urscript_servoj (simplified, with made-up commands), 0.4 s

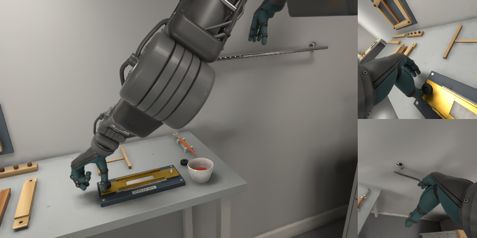R joints 99 29 -104 132 -128 90 -57, 407 -23 394, 6 12 -99, 97 -24 2, 96, tips 15 -12 123, 21 106 124, 4 106 125, -13 107 122. L joints -36 38 12 97 2 -50 76, 289 584 40, 0 0 -100, -51 -86 0, 44, tips 10 -14 125, 24 -73 125, 7 -73 125, -10 -40 66. Torso joints 606. Camera -428 551 477, 89 -29 -35, -33 -94 -5
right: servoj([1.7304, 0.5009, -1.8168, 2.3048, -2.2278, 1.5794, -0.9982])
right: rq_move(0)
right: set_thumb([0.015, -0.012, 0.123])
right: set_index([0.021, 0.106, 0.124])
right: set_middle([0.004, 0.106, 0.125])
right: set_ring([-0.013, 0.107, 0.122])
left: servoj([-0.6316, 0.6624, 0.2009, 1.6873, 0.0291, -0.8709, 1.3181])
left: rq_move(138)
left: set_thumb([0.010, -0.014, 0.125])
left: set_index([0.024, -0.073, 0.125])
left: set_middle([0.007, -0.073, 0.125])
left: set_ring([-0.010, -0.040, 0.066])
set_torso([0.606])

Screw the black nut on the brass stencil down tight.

right: servoj([1.7345, 0.5042, -1.8140, 2.3010, -2.2248, 1.5771, -1.0059])
left: servoj([-0.5611, 0.6760, 0.1605, 1.6629, 0.0339, -0.9040, 1.3254])
left: rq_move(167)
left: set_thumb([0.022, -0.026, 0.124])
left: set_index([0.023, -0.074, 0.125])
left: set_middle([0.006, -0.074, 0.125])
set_torso([0.604])
